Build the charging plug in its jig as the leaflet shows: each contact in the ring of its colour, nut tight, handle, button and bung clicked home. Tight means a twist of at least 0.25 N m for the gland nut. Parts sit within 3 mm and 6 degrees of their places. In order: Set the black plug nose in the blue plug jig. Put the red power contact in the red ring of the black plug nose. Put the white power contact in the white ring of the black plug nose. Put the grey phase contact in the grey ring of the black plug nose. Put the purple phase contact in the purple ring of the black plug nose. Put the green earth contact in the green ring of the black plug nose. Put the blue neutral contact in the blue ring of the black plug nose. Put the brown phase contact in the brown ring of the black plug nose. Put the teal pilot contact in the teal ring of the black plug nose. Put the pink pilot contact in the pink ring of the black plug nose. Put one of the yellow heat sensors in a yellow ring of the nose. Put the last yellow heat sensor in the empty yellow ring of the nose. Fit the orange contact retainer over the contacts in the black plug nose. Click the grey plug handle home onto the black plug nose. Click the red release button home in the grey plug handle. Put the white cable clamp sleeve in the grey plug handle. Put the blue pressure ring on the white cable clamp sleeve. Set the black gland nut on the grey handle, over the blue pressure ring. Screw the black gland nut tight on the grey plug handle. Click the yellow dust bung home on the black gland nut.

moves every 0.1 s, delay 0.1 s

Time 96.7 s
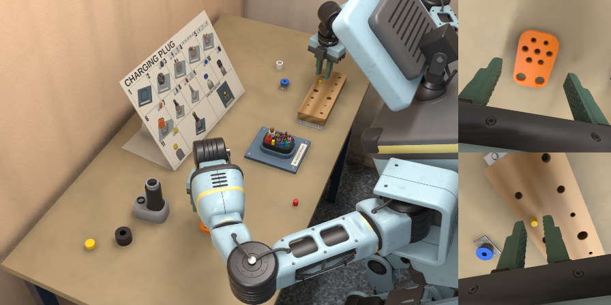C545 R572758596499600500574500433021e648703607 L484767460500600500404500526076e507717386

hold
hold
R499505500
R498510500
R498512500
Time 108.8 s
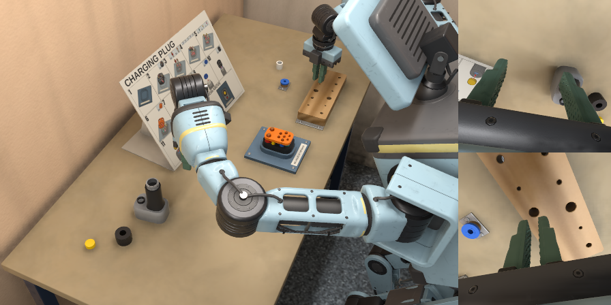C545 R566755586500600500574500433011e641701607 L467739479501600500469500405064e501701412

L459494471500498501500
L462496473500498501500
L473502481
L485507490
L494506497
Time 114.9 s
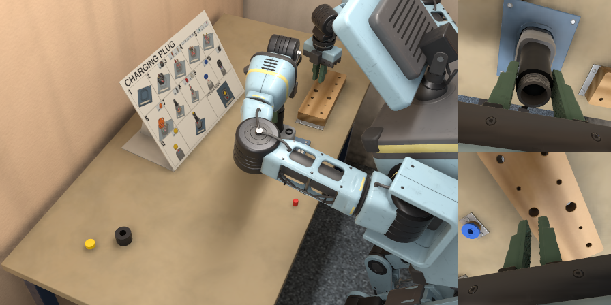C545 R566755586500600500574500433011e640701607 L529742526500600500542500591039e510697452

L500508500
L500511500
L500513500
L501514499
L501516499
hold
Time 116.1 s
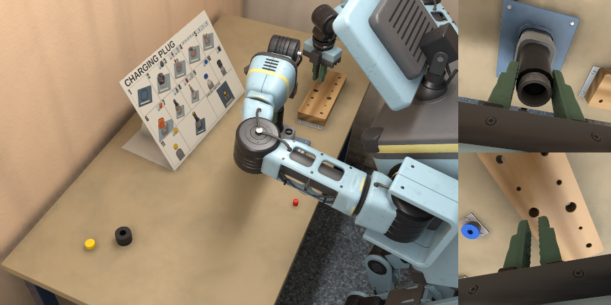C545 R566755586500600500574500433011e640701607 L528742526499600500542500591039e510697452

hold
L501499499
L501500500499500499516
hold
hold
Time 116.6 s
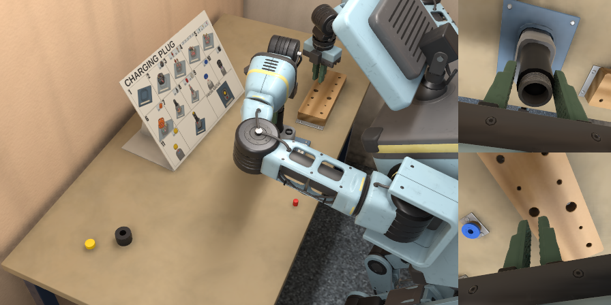C545 R566755586500600500574500433011e640701607 L529742526500600500542500591055e510697452

hold
L500498500
L500490500
L500480499
L500471499
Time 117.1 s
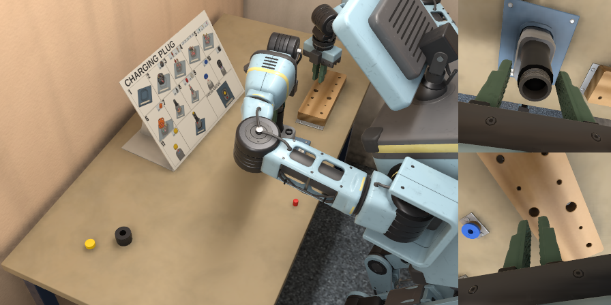C545 R566755586500600500574500433011e640701607 L529738526500600500542500591055e510695452

L501468496500500500481e504476497
Re500497500 L504476484e498479486
L506490470e491491475
L508505460
L509516454
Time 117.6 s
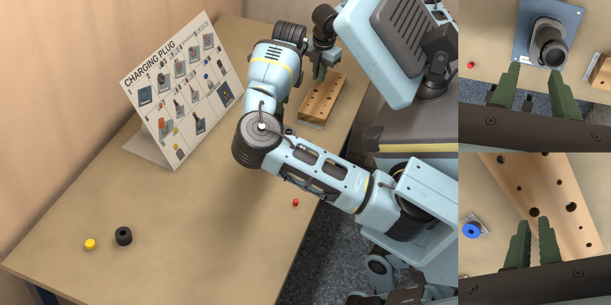C545 R566755586500600500574500433011e641700607 L531729515500600500542500591036e508688443

L510523453
L510527454
L510530455
L509532457500499499500
L508534459e496517464
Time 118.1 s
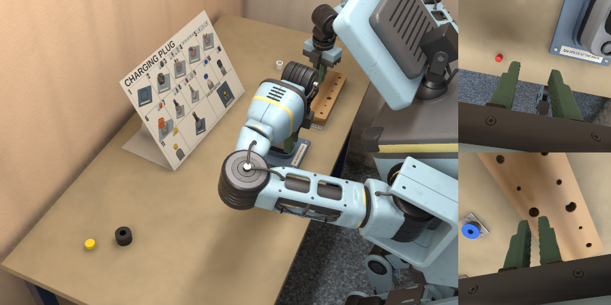C545 R566755586500600500574500433011e641700607 L536743490500600501541500591036e502697422

L508536462e498517466
L508538467499500500500
L506537473
L503531484
L501522494
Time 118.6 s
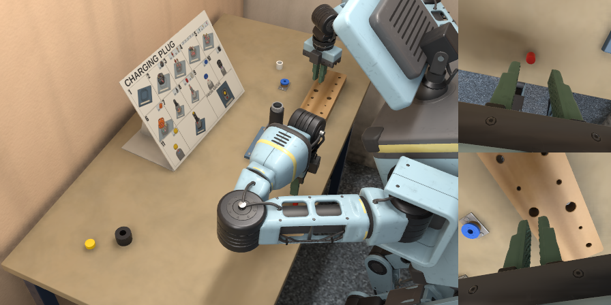C545 R566755586500600500574500433011e641700607 L540762474500600500541500591036e501708407

L500511499
L500503500
hold
hold
L500509500
L500518501
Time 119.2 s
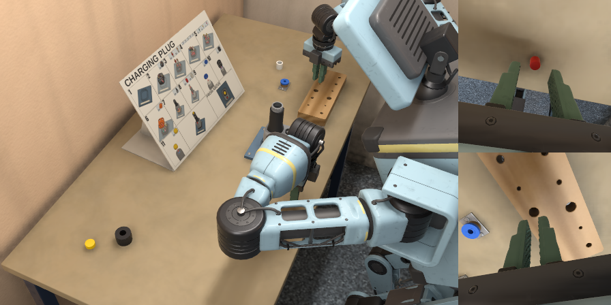C545 R566755586500600500574500433011e641700607 L540767474500600500541500591036e501711407

L500519500
L500515500
L500509500
hold
hold
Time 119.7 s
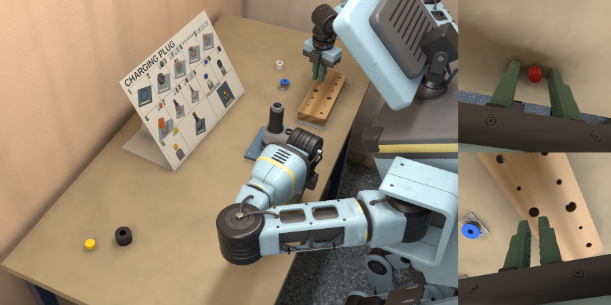C545 R566755586500600500574500433011e641700607 L540773474500600500541500591036e502715407

L500500500500500500465
hold
hold
hold
L500498501
L500491503
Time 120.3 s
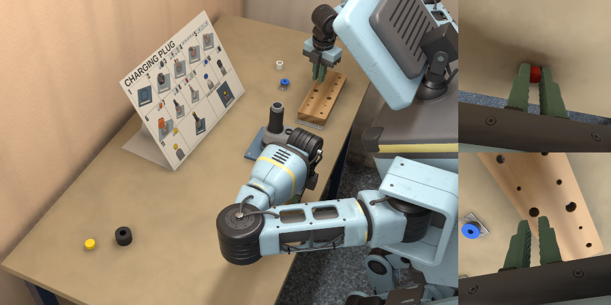C545 R566755586500600500574500433011e641700607 L540773474500600500541500591013e502715407

L499483507e498487506
L499477518
L499474531
L499472540500500500500
L498472545
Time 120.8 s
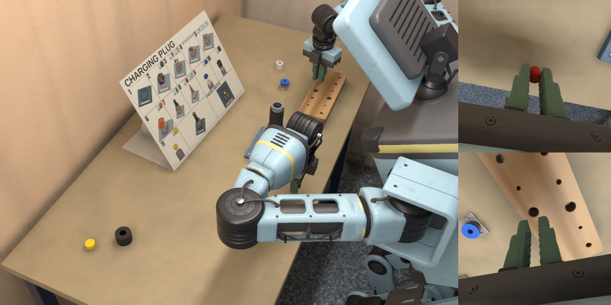C545 R566755586500600500574500433011e640700607 L540762484500600500541500591013e501707420

L498473546
L499474547
L498474548e511482542
L498477547
L498482542
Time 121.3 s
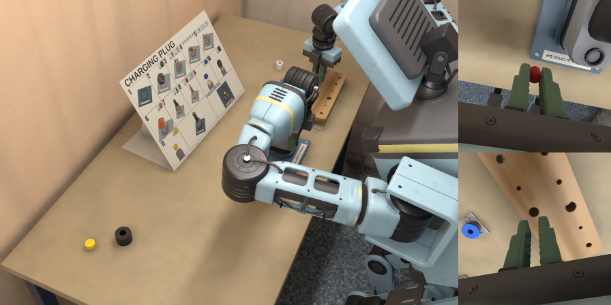C545 R566755586500600500574500433011e640700607 L538748509500600499541500591013e506699443

L498489535501501500500
L499501521
L500512508
L500511501
hold
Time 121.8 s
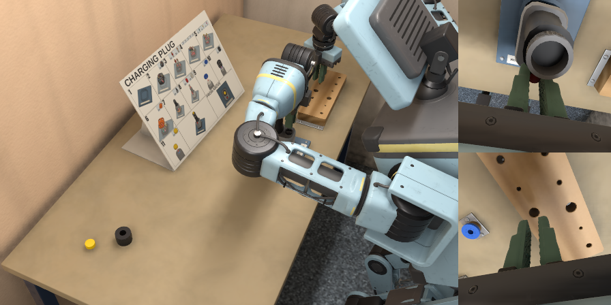C545 R566755586500600500574500433011e640700607 L538747522500600500542500591013e509699451

R500500500
hold
L500501500
L500504500
L500508500
L500510500
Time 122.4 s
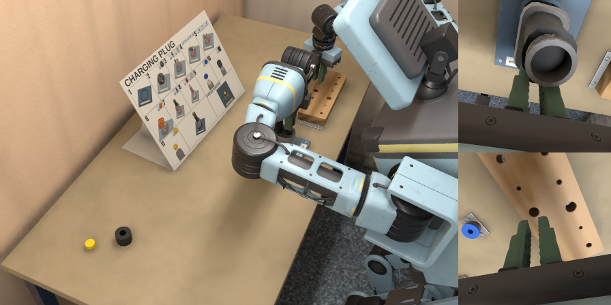C545 R566755586500600500574500433011e640700607 L538749522500600500542500591013e509700451

L500509500
L500506500
hold
hold
hold
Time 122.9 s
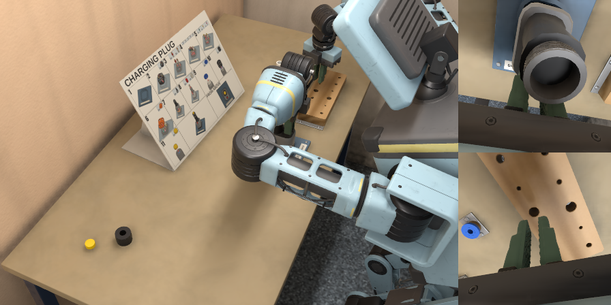C545 R566755586500600500574500433011e640700607 L538752522500600500542500591013e509701451

L500505500
L500509500
L500513500
L500517500
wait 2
L500510500
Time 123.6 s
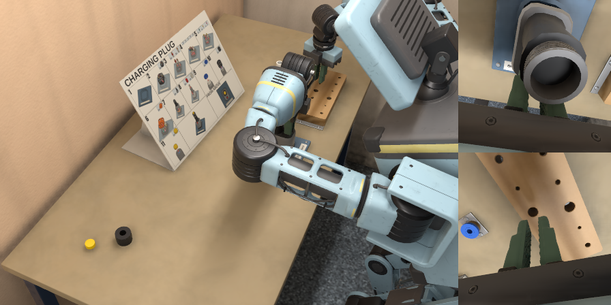C545 R566755586500600500574500433011e640700607 L538752522500600501541499591013e509702451

L500503499
L500499500
L500497500
hold
L500498500
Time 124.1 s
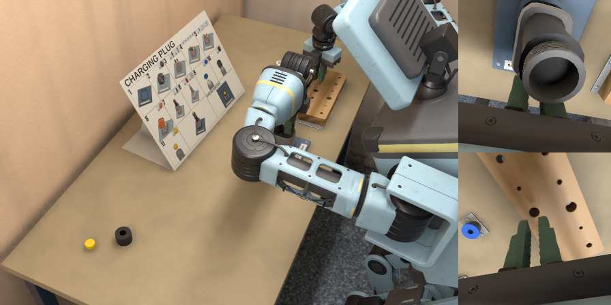C545 R566755586500600500574500433011e640700607 L538751522500600500542500591013e509701451

hold
hold
L500502500
L500504500500500500511
L500504500
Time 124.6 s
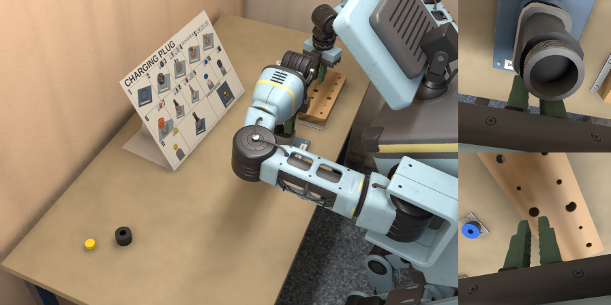C545 R566755586500600500574500433011e640700607 L538752522500600500542500591023e509702451

hold
hold
hold
L500497500
L500493500
L500490500
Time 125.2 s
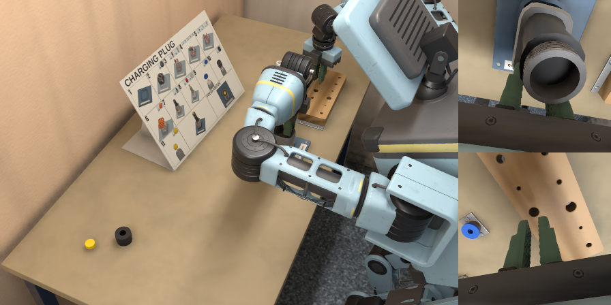C545 R566755586500600500574500433011e640700607 L538751522500600500542500591024e509701451

L500490500
L500493500
hold
hold
L500501500500500500476
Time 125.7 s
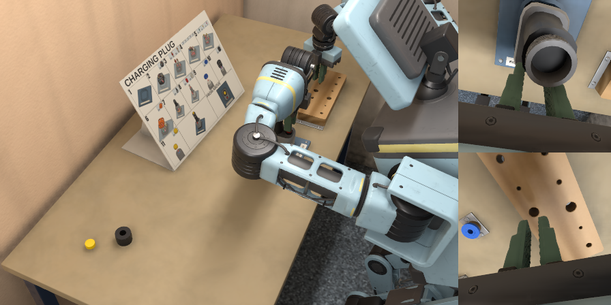C545 R566755586500600500574500433011e640700607 L538748522500600500542500591024e509700451

hold
hold
hold
hold
L500503500
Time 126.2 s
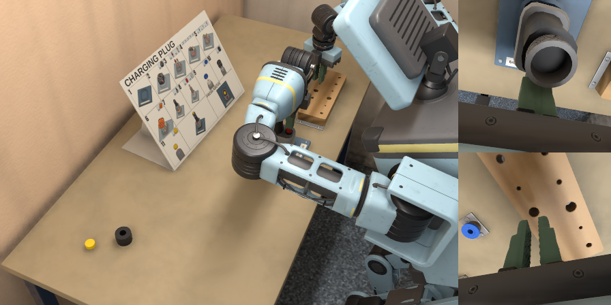C545 R566755586500600500574500433011e640700607 L538748522500600500542500591000e509700451

L500506500
L500508500
L500511500
L500515500
L499517500499500500500
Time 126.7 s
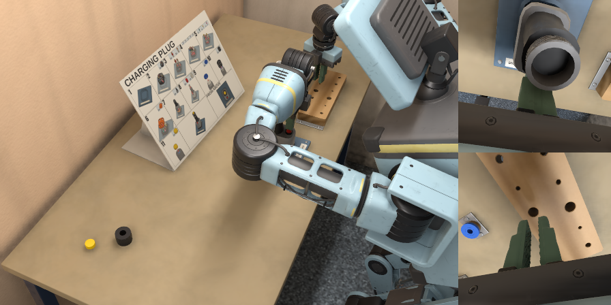C545 R566755586500600500574500433011e640700607 L538749522500600501542499591000e509700451

L499518500
L499517500
L499513500
L500507500
L500502500
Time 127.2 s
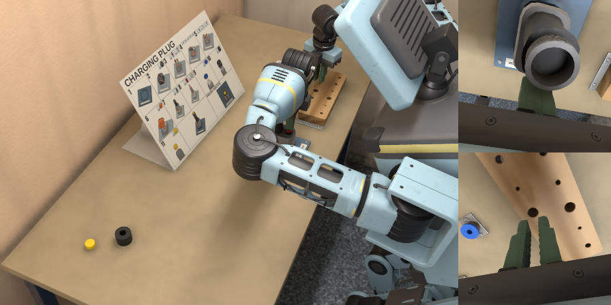C545 R566755586500600500574500433011e640700607 L538749522500600500542500591000e509700451

L500498500500500500524
L500497500500500500500
hold
L500499500
L500500500
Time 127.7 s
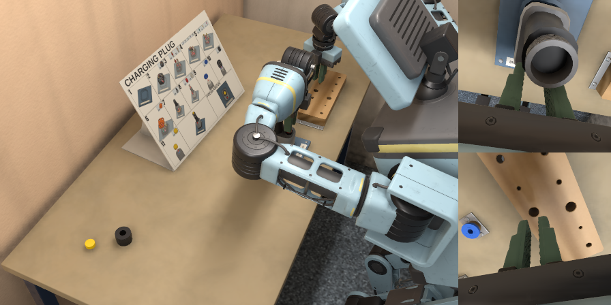C545 R566755586500600500574500433011e640700607 L538748522500600500542500591024e509700451

L500504500
L500509500
L500509500e499501498
L500506500
hold
hold
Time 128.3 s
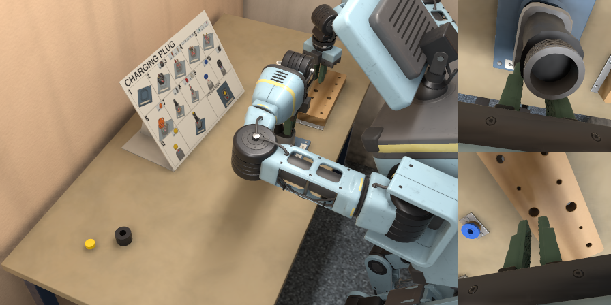C545 R566755586500600500574500433011e640700607 L538751522500600500542500591024e509701451

L499501500500500500476
hold
hold
L500500500
hold
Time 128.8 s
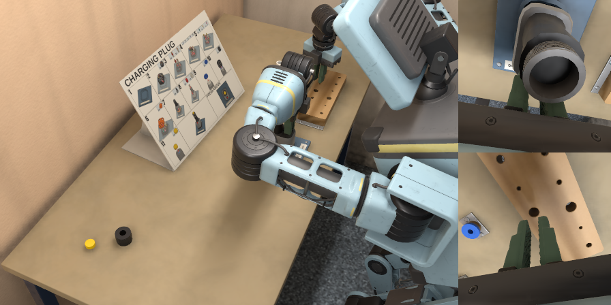C545 R566755586500600500574500433011e640700607 L538752522500600500542500591013e509701451

hold
L500501500
hold
L500499500
L500496500
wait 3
L500500500
L500502500500500500512
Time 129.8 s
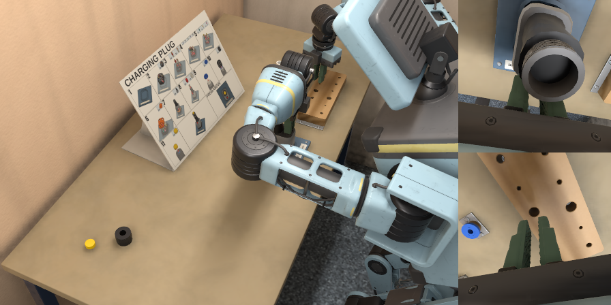C545 R566755586500600500574500433011e640700607 L538751522500600500542500591013e509701451

hold
hold
hold
L500499500
L500491500
L500481500
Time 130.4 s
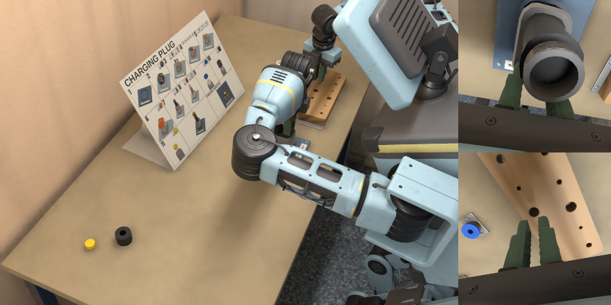C545 R566755586500600500574500433011e640700607 L538750522500600500542500591025e509700451

L501471500
L501465500
L500463500
L499464498
L495471492
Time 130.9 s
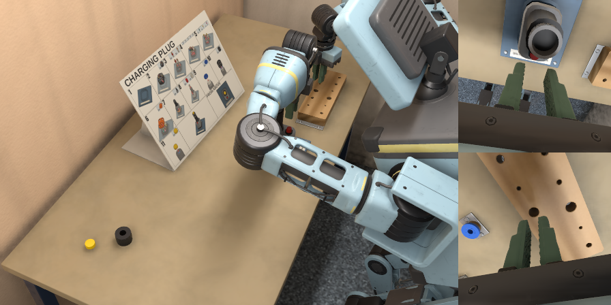C545 R566755586500600500574500433011e640700607 L538732522500600500542500591025e510691451

L488482484e496483481
L479496473e491485468
L472506465
L470514462
L469519461
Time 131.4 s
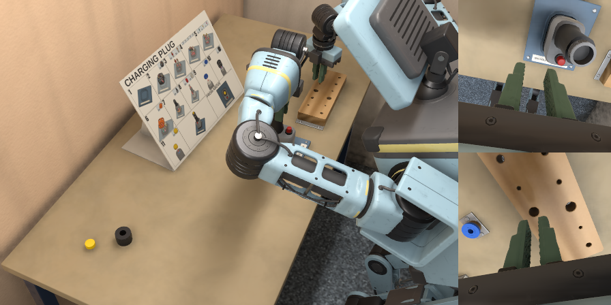C545 R566755586500600500574500433011e640700607 L526730507500600500542500591025e505688434

L470520462
L471520463
L472522463e496514458
L471523463e499512457
L471524463
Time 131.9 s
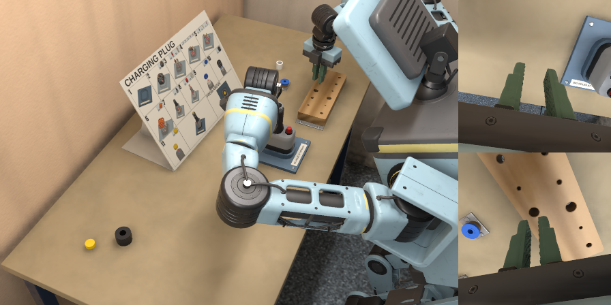C545 R566755586500600500574500433011e640700607 L510742486500600500542500591025e502697410

L471523464
L473523466
L476521470
L482517476
L488511484
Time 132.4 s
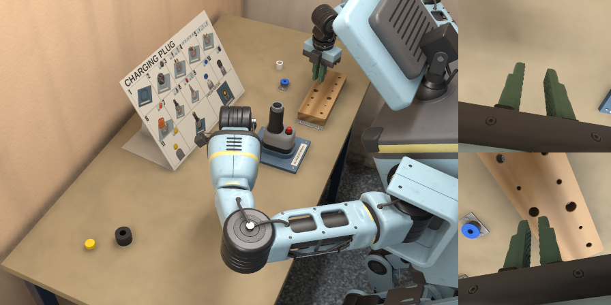C545 R566755586500600500574500433011e640700607 L497754469500600500542500591025e504704392

L494505493
hold
hold
hold
B504502497
B515507488
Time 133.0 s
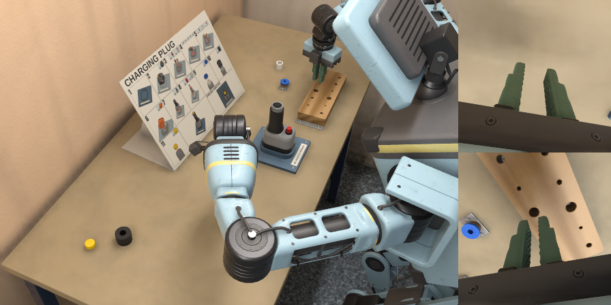C545 R566755586500600500574500433011e640700607 L495755467500600500542500591025e504705391

B529514477
B540519468
B544521465
B540519467
B530514475
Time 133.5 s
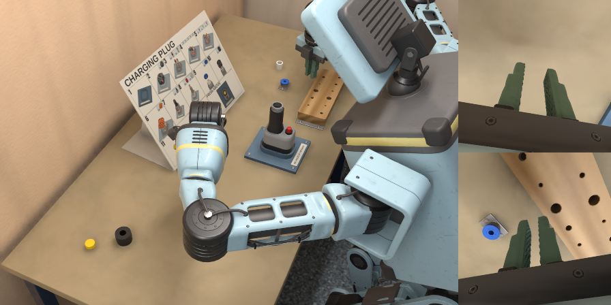C545 R559755594500600500567500426011e635700607 L476755483500600500551500586025e475705408

B515507487
hold
hold
hold
hold
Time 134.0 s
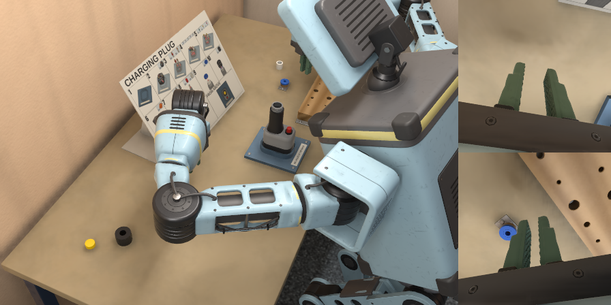C545 R558755597500600500564500423011e634700608 L472755489500600500554500584025e470705412

hold
hold
hold
R495501508500500500535 L494500493500491500537
R489503517500501500500 L487501486500481500500
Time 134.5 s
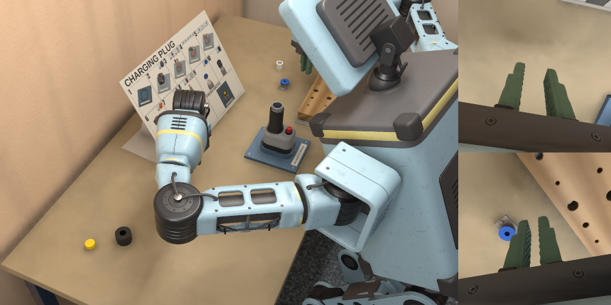C545 R558755598500600500564500423011e633700608 L471755489500600500552500585026e470705411

R481504527 L481502480500471500500
R476505535500502500500 L477502475500465500500
R474507540 L475501473500462500500
R473509541501502500500 L475501473501461500500
R474511540501502500500 L475502473501461500500e508499477
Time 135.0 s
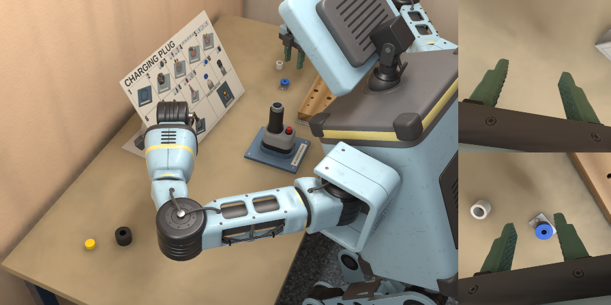C545 R546758615500600499562499422046e620702607 L460756476500600500494500600062e473706399

R477513535 L475503473500462500500e507498481
R484514524 L474502472500461500500
R492514512 L475502472500461500500
R497507505501501501500 L475501473500462500500
Re499498500 L475504473500462500500
